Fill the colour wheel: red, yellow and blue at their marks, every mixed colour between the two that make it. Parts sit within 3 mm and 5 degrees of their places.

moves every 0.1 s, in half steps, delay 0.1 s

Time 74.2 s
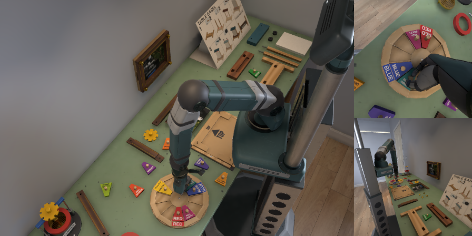C554 R506849413535580549454560435000t517538624i518559608m506544574e511702414

hold
Rt504506498
Rt505506498
Rt500496500
Rt499496501
Rt499496500
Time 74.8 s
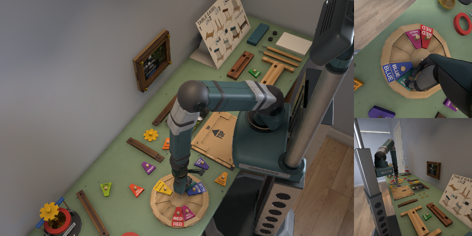C554 R506849413534580549454560435001t519535624i518558608m506544574e511703414

hold
Rt500499500
Rt499499500
Rt499500500
Rt499500500
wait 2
R500492500
R500480502
R502458504500502500500
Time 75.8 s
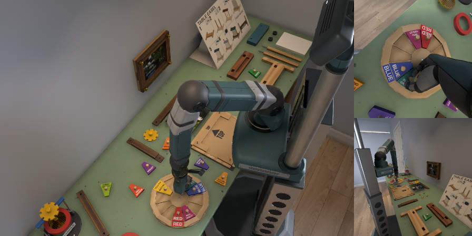C554 R505848413534580549454560435003t518533624i518558608m506544574e512701415

R505442511500506500500
R517450532500516498500
R530468557500528498500
R543484585500544500500
R553496604500554500500
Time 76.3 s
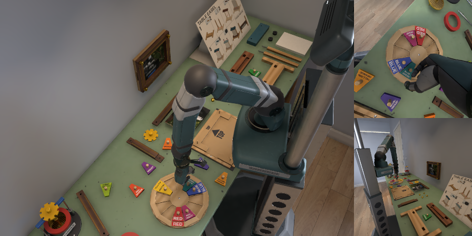C554 R510837422542580543444560443003t518533624i518558608m506544574e516690426

R558500615500558500500
R560500617500560500500
R562500617500560498500
R564500619500560500500
R564500619500560500500
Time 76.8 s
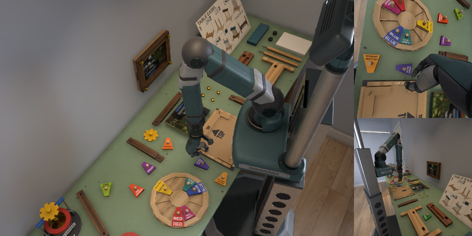C554 R525836449558580517423560478003t518533624i518558608m506544574e515689451

R564500619500560500500
R564502619500560500500
R566502619500560500500
R566500619500560500500
R566500619500560500500
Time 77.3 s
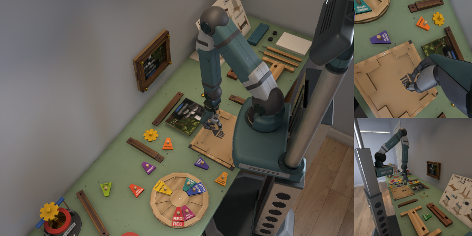C554 R545836483557580479425561527003t518533624i518558608m506544574e540689494

R566500619502558500500
R566500619502558500500
R568500620500560500500
R568500620500560500500
R568500620502560500500
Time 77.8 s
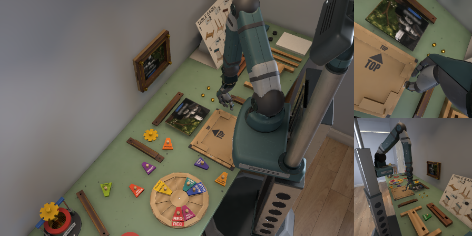C554 R560836511539579454448561560003t518533624i518558608m506544574e562690506

R568502618502560500500
R570502618502560500500
R570500618502560500500
R570500618502560500500
R568500616502560500500
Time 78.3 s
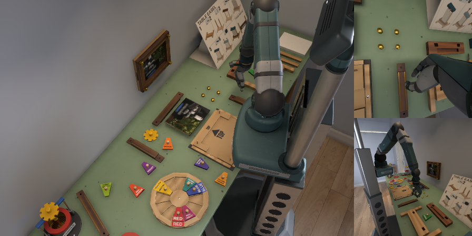C554 R580836545505580440494560579003t518533624i518558608m506544574e583699515

R569500614500560500500
R569502612500560500500
R565504607502556500500
R558506597502552498500
R543520571502538500500
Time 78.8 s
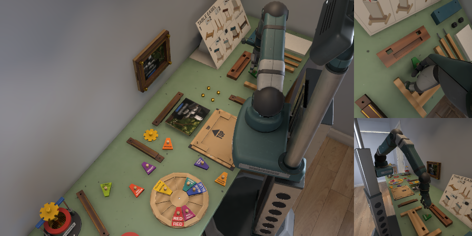C554 R597837575472579446537561570003t518533624i518558608m506544574e594716522

R527532545502524500500
R512530523502512500500
R503520508
hold
R498502500
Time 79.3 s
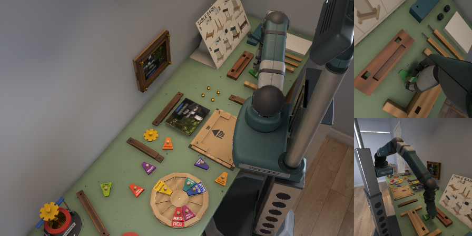C554 R602843584464580451548561564003t518533624i518558608m506544574e596725524

hold
R500500500
R500500498
R498502496
R497506494
R497512494
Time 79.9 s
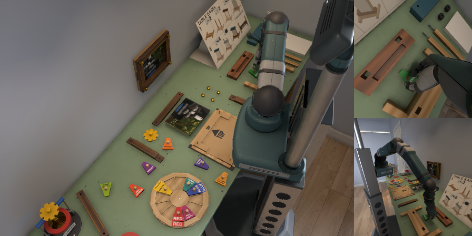C554 R602843584464580452548560564003t518533624i518558608m506544574e596725524

R497518494
R498524496
R500528498
R500524500
R500518500
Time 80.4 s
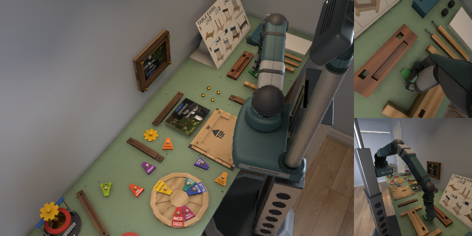C554 R601849583464580452548560564003t518533624i518558608m506544574e596728525

hold
hold
hold
R500500500t498496500
Rt499508499
Rt500509498
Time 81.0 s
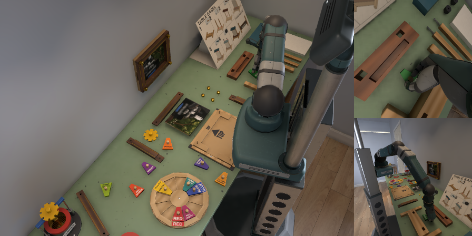C554 R601851583464580452548560564004t517531624i518558608m506544574e596730525

Rt500509498
Rt502509498
hold
hold
hold
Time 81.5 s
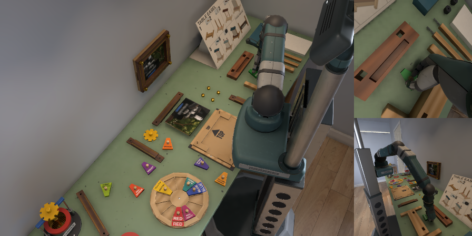C554 R601851583464580452548560564000t517537624i518559608m506544574e596730525

hold
R500492500
R500478500
R498452496
R493430489500496500500
R477434467500486500500
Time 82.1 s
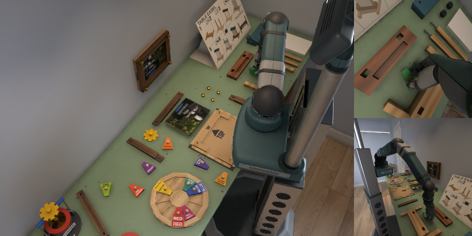C554 R601841582465580452547560565000t518538624i518560609m506544574e596721523

R462454442500476500500
R444476418498468500500
R430492400498460500500
R427498390500456500500
R425500388500456500500
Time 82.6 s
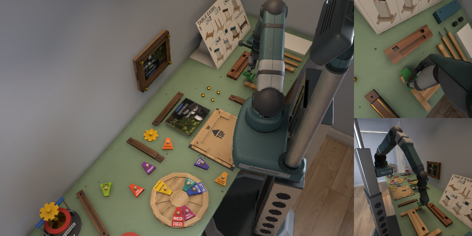C554 R588835562479580444528560575000t518539624i518560609m506544574e589705518

R425500388498456500500
R425500388498456500500
R425500388498456500500
R425500388498456500500
R425500388498456500500
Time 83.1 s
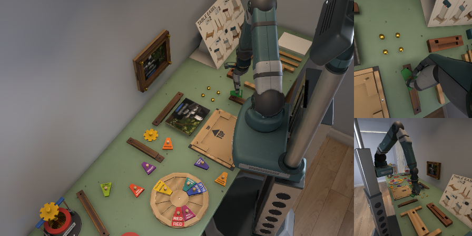C554 R566835527507580441491560580000t518539623i518560609m506544574e572692509

R425500386498456500500
R425500386498456500500
R425500386500456500500
R425500386500456500500
R425500386500458500500
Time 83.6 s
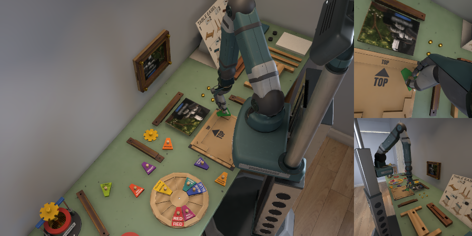C554 R547835496531580449459560569000t518539623i518560609m506544574e550688499

R425500386500458500500
R425502386500456500500
R424502383500456500500
R424500383500458500500
R424500383500458500500
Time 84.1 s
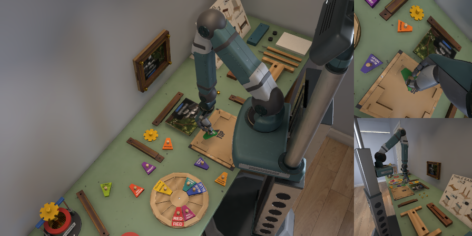C554 R530835468548580464436560548000t518539623i518560609m506544574e528687480

R424500383500458500500
R424502381500458500500
R424502381500456500500
R426500382500456500500
R427500386500458500500
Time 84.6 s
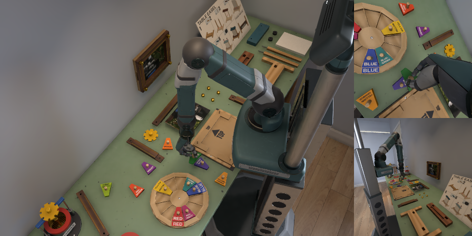C554 R509835434559580489422560515000t518539623i518560609m506544574e515689440

R434506399500464500500
R444514416500470502500
R463530446500482502500
R483544474500492502500
R493540493
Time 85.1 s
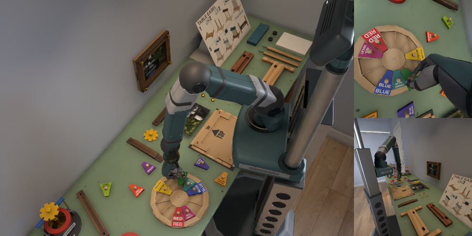C554 R498840416560580503420560496000t518539623i518560609m506544574e513694426

R496524500
R498510500
R500504500500500500500
hold
hold
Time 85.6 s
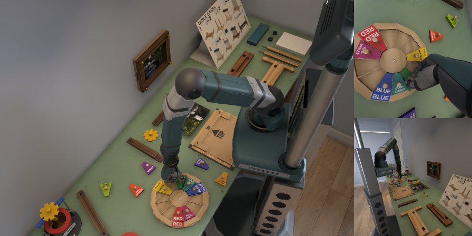C554 R497845416560580503420560496000t518539623i518560609m506544574e509700425

R498500500500492500500
R498502500500484500500
R498504502500488500500
R498506502
R500508500
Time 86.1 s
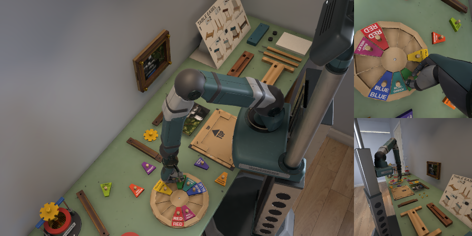C554 R497845416560580508421560490000t518539623i518560609m506544574e509701424

R500510500
R500508500
R500508500
R502508500
R502508500
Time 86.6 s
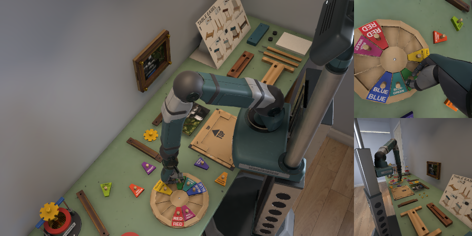C554 R497848416560580508421560490000t518539623i518560609m506544574e508702424

R502506500
R502504500
hold
hold
hold
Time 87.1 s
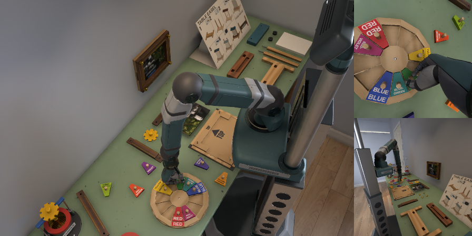C554 R497849416560580508421560490000t518538624i518559608m506544574e507703424

Rt504495500i500500501
Rt504496499i500500501
Rt504498499i500501500
Rt501497499i500500499
R502500500t497495500
Rt495494501
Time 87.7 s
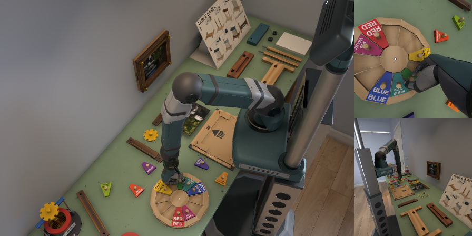C554 R497849416560580508421560490002t522535623i518560609m506544574e507703424

Rt496494501
Rt497494501
Rt499495500
Rt500495500
Rt500496500
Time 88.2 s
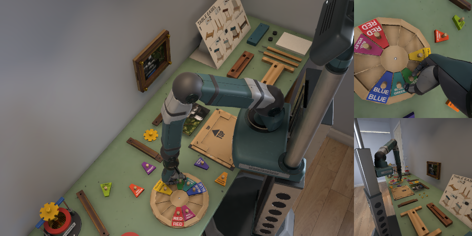C554 R498849416560580508421560490010t517526624i518560608m506544574e507703424

hold
Rt499499500
R500492500
R500480500
R498460500500502500500
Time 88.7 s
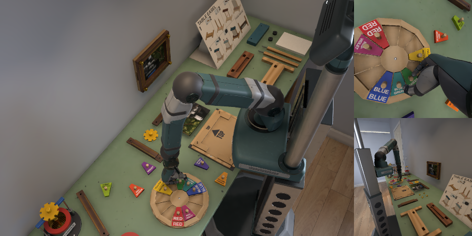C554 R498847416560580508421560490014t517523624i518560608m506544574e508702424

R490444501500504500500
R468450499500516500500
R442466496500530500500
R412484495500546500500
R390496493500558500500
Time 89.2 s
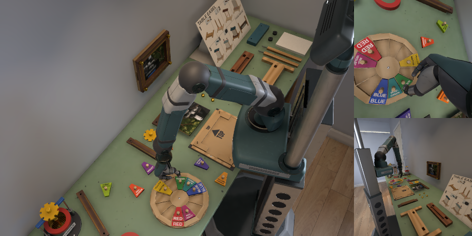C554 R488836415560580498420560503014t517523624i518560608m506544574e512695426

R380500492500562500500
R378500491500564500500
R386502492500562500500
R396508491500556500500
R424520494500540502500
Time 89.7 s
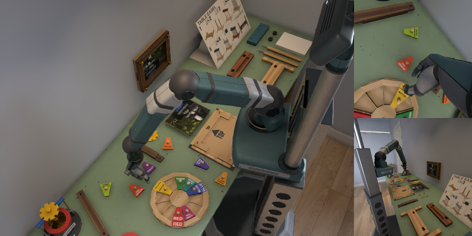C554 R454837411548579463438561550014t517523624i518560608m506544574e503709429

R454530497500526502500
R478528498500512502500
R492520499500504502500
hold
hold
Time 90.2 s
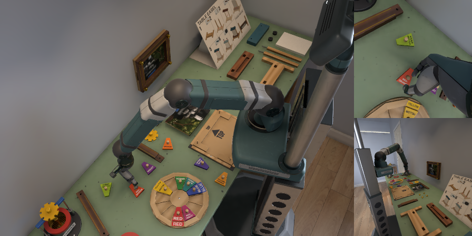C554 R447843410542580457444560557014t517523624i518560608m506544574e500716429

R502500500
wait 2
R502502500
R504506500
R504512500
R504518500
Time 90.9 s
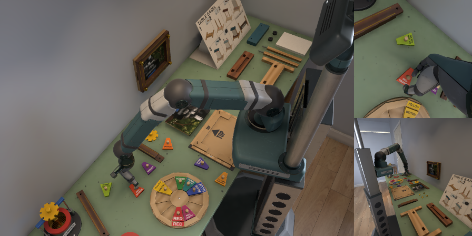C554 R447844410542580457444560557014t517523624i518560608m506544574e500716429

R502524500
R500528502
R500526502
R500518500
hold
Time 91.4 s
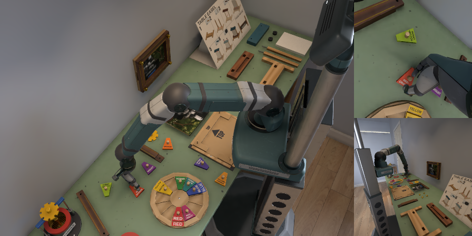C554 R448850411542580457444560557014t517523624i518560608m506544574e498722429

R500502500
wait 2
Rt500496500
Rt501509499
Rt500509499
hold
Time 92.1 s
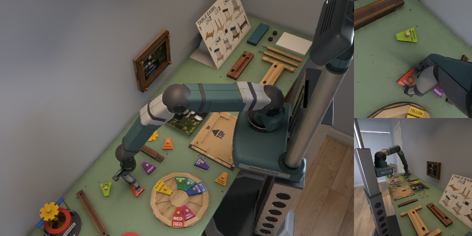C554 R448851411542580457444560557011t517525623i518559608m506544574e498722429

Rt501509499
Rt501509499
Rt501509499
Rt502509498
Rt502509498
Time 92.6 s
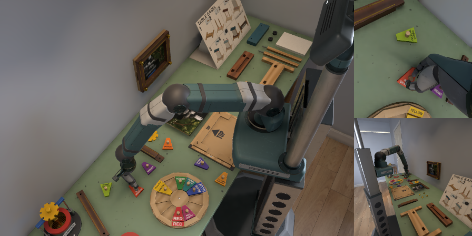C554 R448851410542580457444560557000t518537623i518559608m506544574e498722429

Rt502509498
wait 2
R500492500
R500478500
R504450498500504500500
R513430493500510500500t504505498
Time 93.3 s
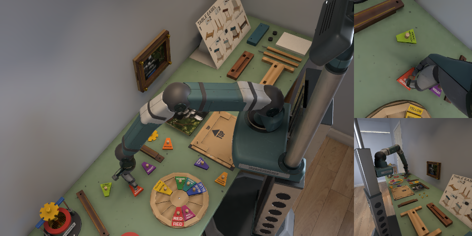C554 R448845410542580457444560557000t519540623i518562609m506544574e500717429

R534436479500532500500
R558456464500556498500t504505498
R582478446500580498500t503504499
R597492434500596500500
R606498429500602500500t500503499
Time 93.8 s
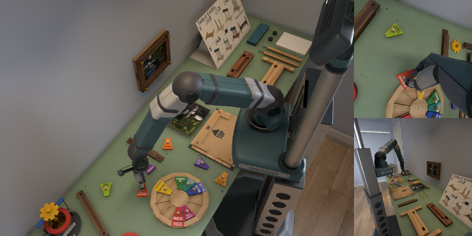C554 R462835400516580442478560577000t524540622i518562609m506544574e507703424

R604500428500602498500
R593506435500592498500
R576512444500576498500
R550530463500550498500
R524544482500526500500
